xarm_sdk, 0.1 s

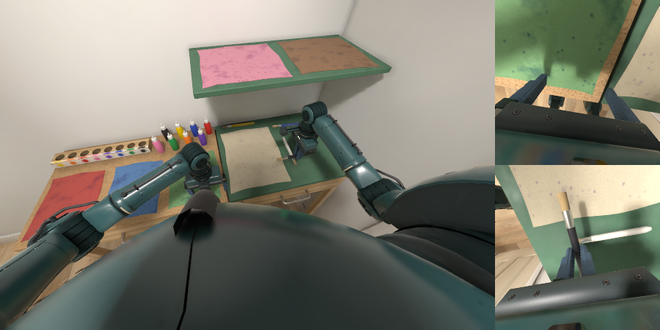R 483 -322 858, 0 -1 -100, 100 3 0, 13. L 412 60 830, 0 0 -100, 0 -100 0, 110. Base. Head -13 54. Camera 100 -16 1394, 57 -13 -81, -22 -97 0
right.set_servo_cartesian([482.6, -321.7, 858.1, 179.9, 0.4, 91.6])
right.set_gripper_position(103)
left.set_servo_cartesian([412.1, 60.1, 830.3, -180.0, 0.0, 0.0])
left.set_gripper_position(850)
base.move(0.0, 0.0, 0.0)
head.move(-12.9, 54.2)

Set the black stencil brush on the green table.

right.set_servo_cartesian([499.7, -278.4, 858.1, 179.7, 0.3, 91.4])
right.set_gripper_position(83)
left.set_servo_cartesian([412.1, 60.2, 830.2, -180.0, 0.0, 0.0])
base.move(-0.2, -0.1, 0.0)
